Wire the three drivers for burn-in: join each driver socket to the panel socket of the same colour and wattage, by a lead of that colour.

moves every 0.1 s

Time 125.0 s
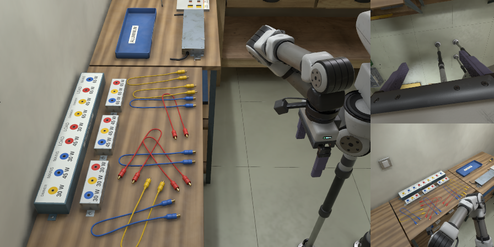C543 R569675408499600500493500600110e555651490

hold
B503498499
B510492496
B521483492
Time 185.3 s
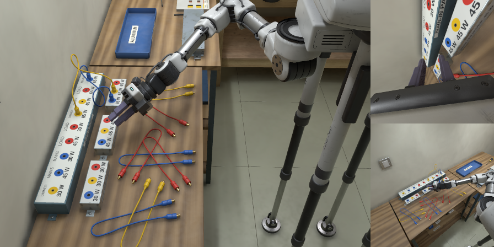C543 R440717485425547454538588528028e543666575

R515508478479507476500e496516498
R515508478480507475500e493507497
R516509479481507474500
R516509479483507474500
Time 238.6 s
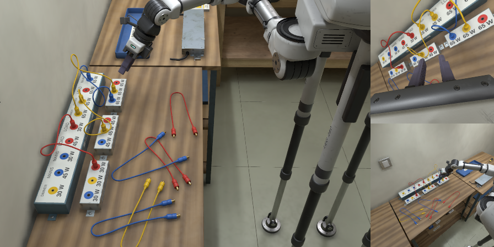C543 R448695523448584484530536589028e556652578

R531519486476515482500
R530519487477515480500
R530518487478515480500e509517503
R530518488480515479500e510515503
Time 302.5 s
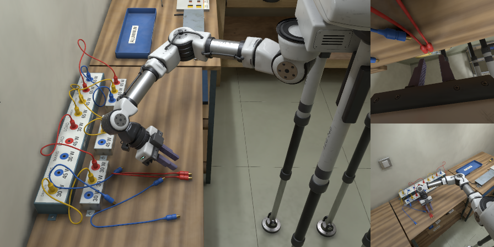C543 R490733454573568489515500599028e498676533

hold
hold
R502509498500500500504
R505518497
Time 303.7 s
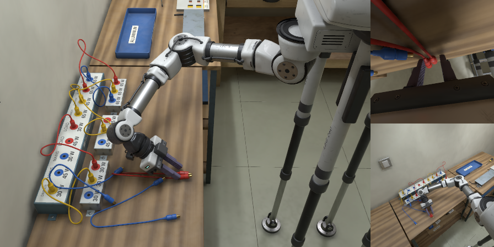C543 R493742453572568489515500599032e498681532

R511505499
R510506499501499500500
R508506500
hold
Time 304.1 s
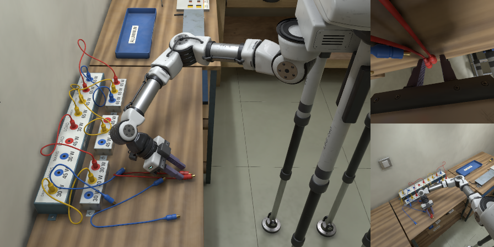C543 R495743452572568489515501599033e499681533

hold
hold
R504505501501499500500
R505505501501498500500
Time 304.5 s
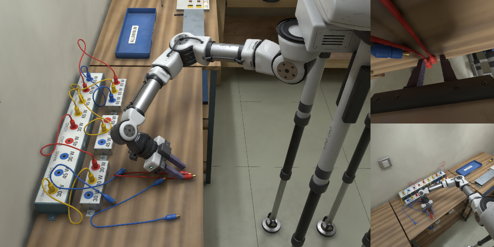C543 R495743452572568489515501599033e499681533

hold
hold
hold
R503505501501500500467
hold
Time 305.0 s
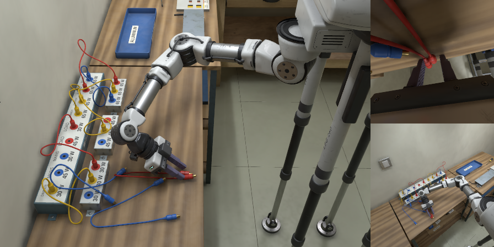C543 R495743452572568489514501599033e499681533

hold
R503505501502499500500
hold
hold
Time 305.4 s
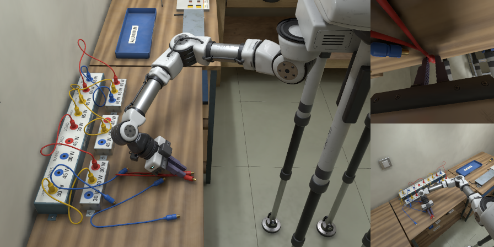C543 R496742452573568489514501599014e499681533

hold
hold
R500501502
R499497505
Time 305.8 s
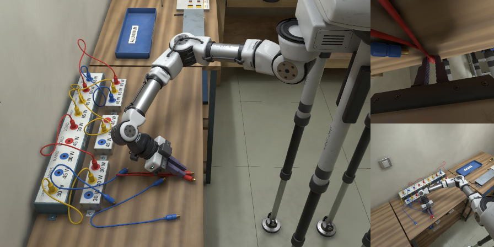C543 R496742452573568490513501599014e499681533

R498496512
R498496518500500500500
R498499521e507495514
R498502519
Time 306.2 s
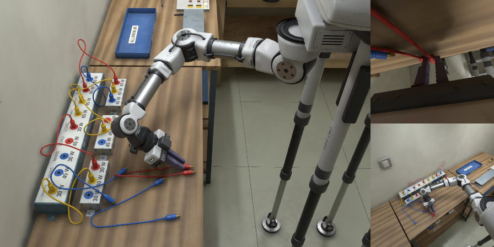C543 R495741460573568490513500599013e501680537

R499503513
R500503506
R500502502
hold
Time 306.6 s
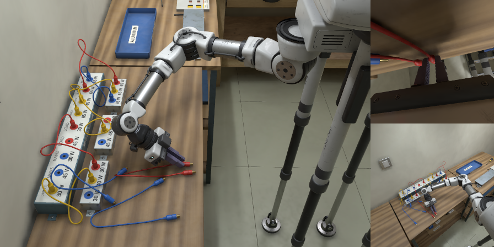C543 R495742462573568490513500599013e502679539

hold
hold
R500500500500500500511
hold
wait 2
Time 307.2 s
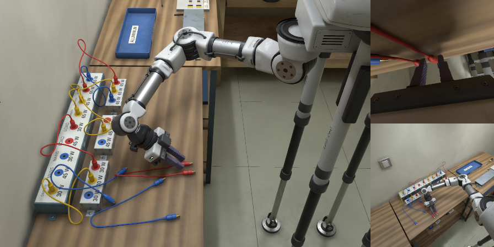C543 R495742462573568490513500599024e502679539

hold
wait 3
R503501500500494500500
R505502500500488500500
R506504500500484500500
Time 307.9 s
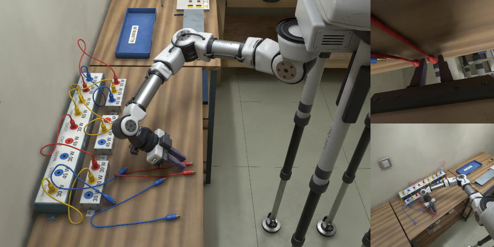C543 R496743462573568498503500600024e501680537

R504504501500485500500
R502503502500491500500
R501501501
hold
hold
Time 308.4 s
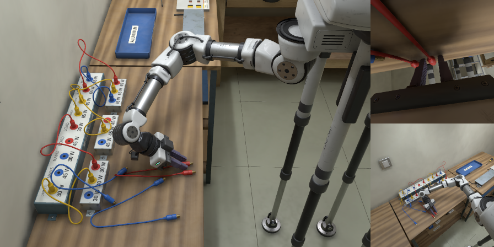C543 R497744462573568506492500600024e499680533

R501501500500500500475
hold
hold
hold
hold
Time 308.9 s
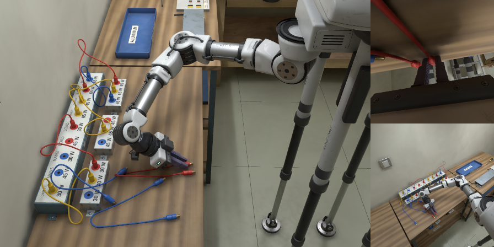C543 R497744462573568506492500600014e499680533

R500501501
hold
hold
R499487506e501490505
R497474513500500501500e503480511
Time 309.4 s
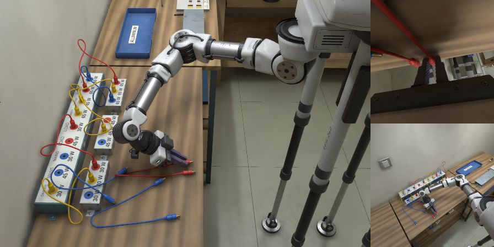C543 R497741464573568506492500600013e499679534

R493467526500500509500
R489473538500501517500
R483486549500501525500
R477497553500501530500e540469549
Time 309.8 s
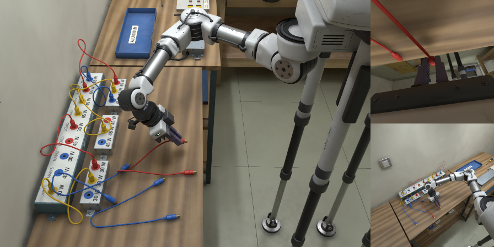C543 R492732480553585506493498600013e507666548

R469501549500502533500e541473543
R461498541500502533500e538478535
R453494531500502533500e530483524
R449490524499502533500e527488520
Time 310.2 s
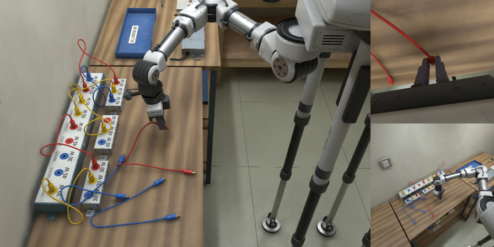C543 R476731496510599505498495600013e522657562

R447487518499502534500e524492517
R445484516498502534500e521496514
R443483514498502533500e517501511
R440482514498502533500e514508510
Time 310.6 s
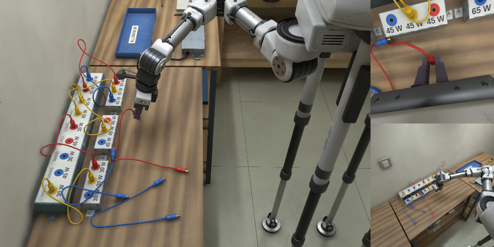C543 R453724503465593504502497600013e531655568

R438485514498502532500e509514507
R439491514498501528500e503521504
R450505513498501519500e496525499
R464516509499501510500
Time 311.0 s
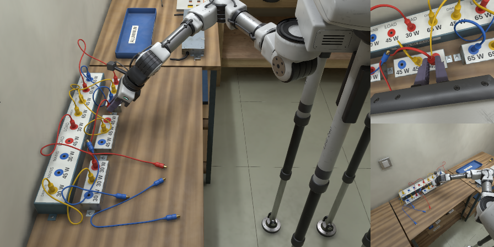C543 R432722509436577503504500600013e532662570

R481516504
hold
R500502500
hold
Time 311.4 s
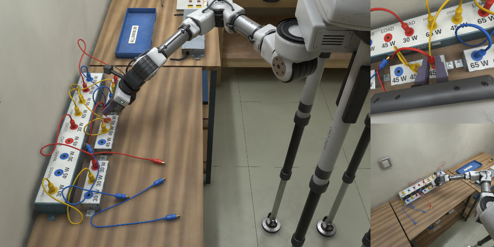C543 R429725509435576503504500600013e531666569

hold
hold
hold
R500506500
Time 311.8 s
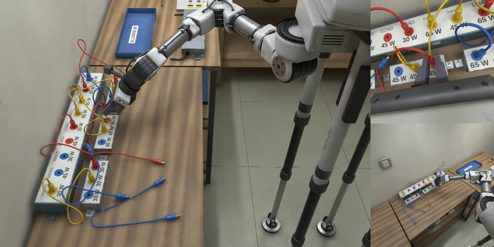C543 R429725509435576503505500600013e531666569

R500511501
R500512501
R500509501
R500508500
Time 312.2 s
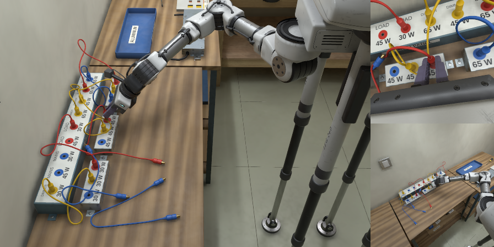C543 R429730510435576503505500600013e531669569

R500507500
R500506500
R500505500
Re500500500
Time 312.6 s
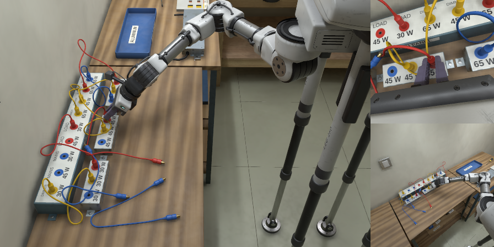C543 R429731510435576503505500600013e531671569

hold
hold
hold
R500506500
R500509500
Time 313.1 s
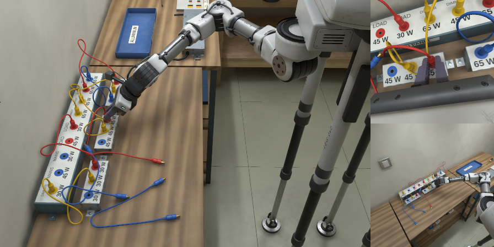C543 R429731510435576503505500600013e531670569

R500511500
R500513500
R500513500
R500516500
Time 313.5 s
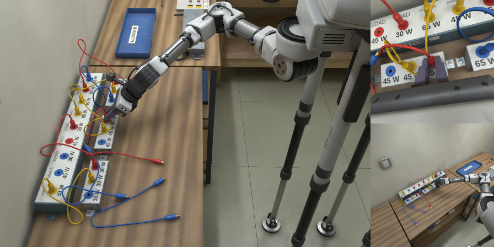C543 R429733510433574503505500600013e531672569

R500519500
R499521500e497506498
R499522500e495502497
R499521500e495501497
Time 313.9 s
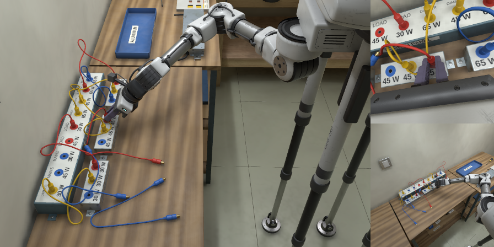C543 R429733510432573503504500600013e531673569

R499515500
R499509500
R499504500
R499500500
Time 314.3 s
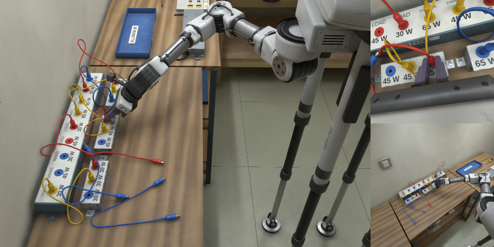C543 R429733509434575503505500600013e531671569

R499499500
hold
hold
R500499500500499500515
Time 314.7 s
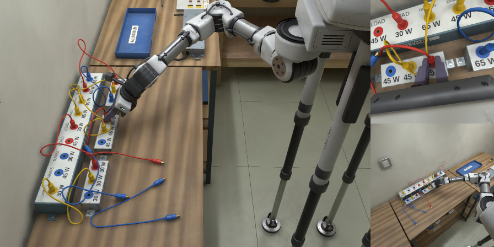C543 R429733510435576503505500600013e530671569

hold
hold
hold
hold
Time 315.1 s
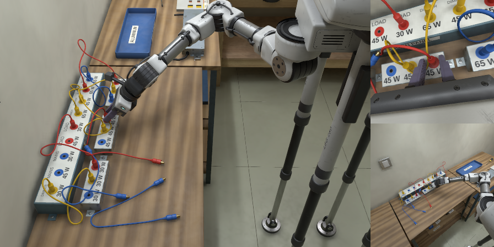C543 R429732510435576503504500600028e531670569

hold
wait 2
R509489500
R519477500
R529465499
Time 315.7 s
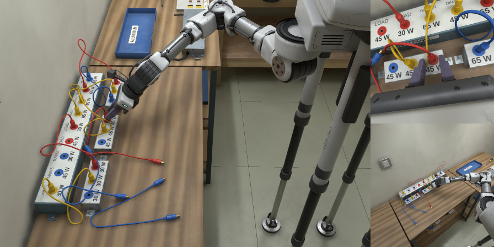C543 R432728509435576503504500600028e533668570

R535459499e524471512
R539453497e527467512
R541451493e525465508
R534458476500500497500e504466497
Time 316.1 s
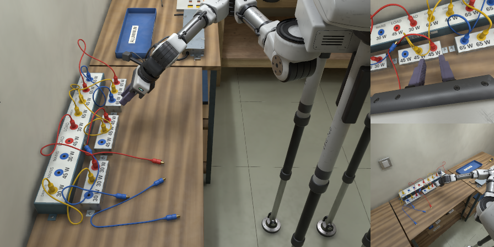C543 R447710508435576503504500600028e543656575

R523471458501500492500e476471484
R507489441501499484500e446476466
R496503435502498478500e431484452
R491511433502497473500e428492441
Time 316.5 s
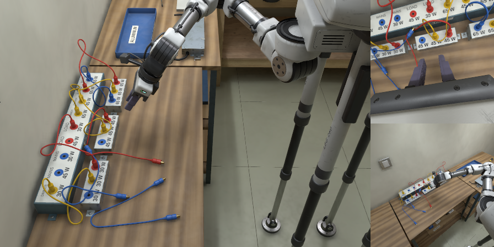C543 R453703491447585503503499600028e526646563

R491512433502496471500e433500435
R492510433502496470500
R492510433502496469500
R493513433501496469500
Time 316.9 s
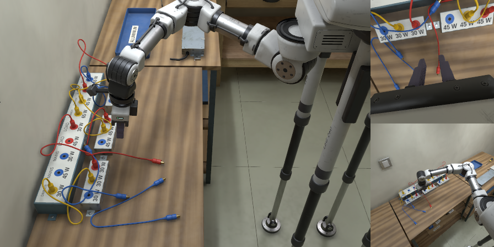C543 R448708460490599504496496600028e501649535

R492518436500496471500e463524416
R493528443500497474500
R494537452500498478500
R496543464500499484500
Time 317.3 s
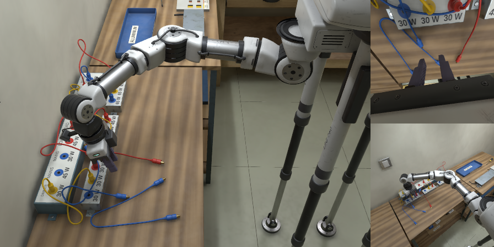C543 R445718437528596504490499599028e488661502

R496540476500499490500
R497526489
hold
hold
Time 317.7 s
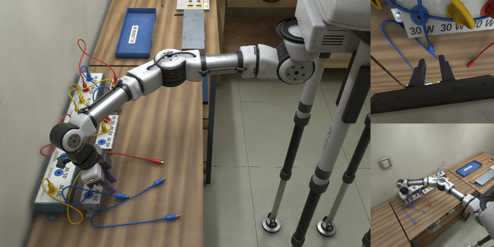C543 R444729430537593504489500599028e488669490

hold
hold
R503511500500501503500
R506521500499502506500e501503519
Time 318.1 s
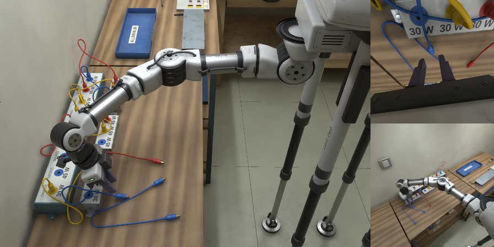C543 R445730430535593504490500599028e488669491

R508525501499502506500
R507520501499501504500
R506517500
R505514500
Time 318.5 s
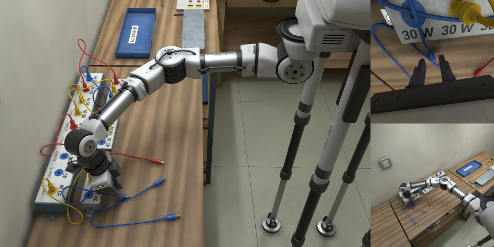C543 R447739431530596502491500600028e488672497

hold
R501503500
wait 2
R500500500500500500472
hold
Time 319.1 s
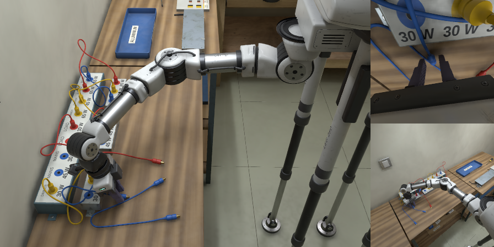C543 R448741431530596502491500600028e488673498

hold
hold
hold
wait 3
R503488497
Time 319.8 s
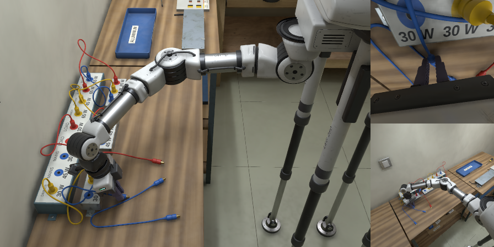C543 R448741431530596502491500600014e488673498

R506475493
R509462488498499504500e499477506
R511456485496497507500e500472510
R513449482494496511500e502470516
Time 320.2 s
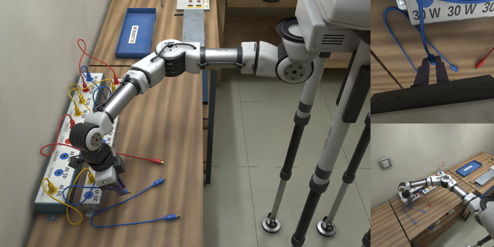C543 R451728426525597500489502599014e488665500

R514445479492495513500e503469515
R514442477491494516500e505468516
R515442477491492517500e506467513
R514441477491492519500e507467510
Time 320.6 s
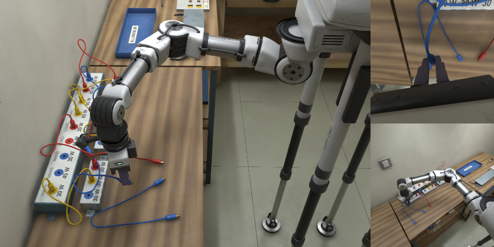C543 R456708419507599492481509598014e490653506

R513441477491492520500e509465510
R513441477491492521500e510466508
R513440477492492522500e510468504
R513440477492492522500e509473500
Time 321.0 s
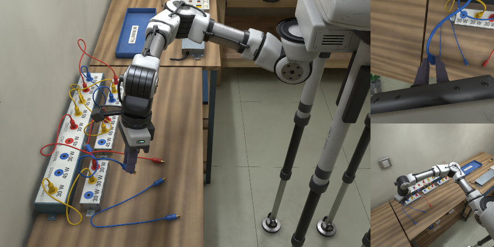C543 R463681408476595478465513593014e494639509

R513440477493493521500e504486495
R513440478494493521500e500495489
R514440478495494520500e498499483
R514439478496495519500e500493480
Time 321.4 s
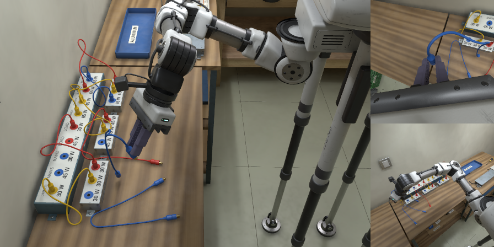C543 R468657399453582467453508588014e494635505

R514440478496495518500e501490477
R513446481497496515500e502489477
R511456485498498511500
R507474491499499507500
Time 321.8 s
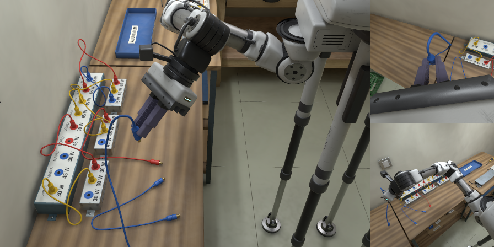C543 R474635392439569461448501585014e495630496

R503489496
hold
R499501500
hold
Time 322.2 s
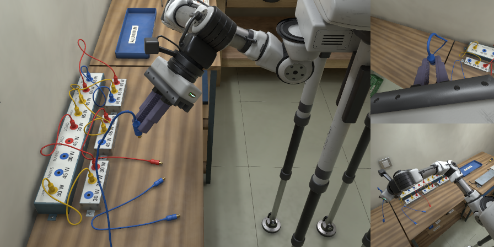C543 R474632391437567461447500585014e496629495

hold
hold
hold
hold
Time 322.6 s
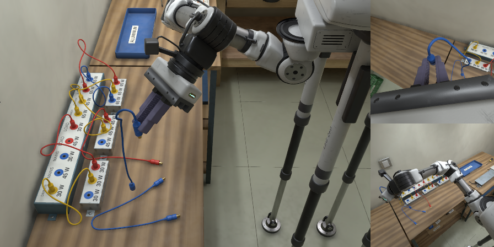C543 R475632391437567461447500585014e496629495

hold
hold
hold
hold
